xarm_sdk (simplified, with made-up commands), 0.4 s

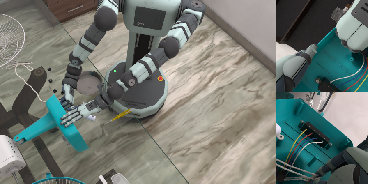R 628 -334 146, 73 -61 -30, 67 72 17, 0, tips 13 32 104, 14 46 106, 5 38 52, -8 37 46. L 658 -226 159, 33 -34 -88, -54 69 -47, 25, tips 47 -87 62, 22 -120 81, 3 -129 85, -15 -122 82. Camera 1059 -27 1133, -51 3 -86, -13 99 11
right.set_servo_cartesian([627.7, -334.0, 145.7, 150.3, 69.5, 109.1])
right.set_gripper_position(0)
right.move_thumb(12.5, 31.9, 104.2)
right.move_index(14.1, 46.0, 105.7)
right.move_middle(5.4, 37.9, 52.4)
right.move_ring(-8.4, 36.6, 46.4)
left.set_servo_cartesian([658.3, -226.5, 158.8, -151.8, 2.8, -140.5])
left.set_gripper_position(265)
left.move_thumb(46.9, -87.0, 62.1)
left.move_index(22.3, -120.3, 81.5)
left.move_middle(3.3, -129.2, 85.3)
left.move_ring(-14.8, -121.9, 81.5)

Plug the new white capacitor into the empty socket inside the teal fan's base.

right.set_servo_cartesian([630.0, -336.3, 144.1, 150.8, 69.4, 109.5])
right.move_thumb(16.3, 55.9, 92.1)
right.move_index(18.7, 19.6, 91.3)
right.move_middle(5.4, 37.9, 52.3)
right.move_ring(-8.4, 36.6, 46.3)
left.set_servo_cartesian([655.7, -223.9, 143.1, -154.4, 1.8, -140.4])
left.set_gripper_position(231)
left.move_thumb(47.0, -86.9, 62.7)
left.move_index(21.6, -118.7, 83.2)
left.move_middle(3.3, -127.7, 86.8)
left.move_ring(-14.8, -107.4, 94.8)
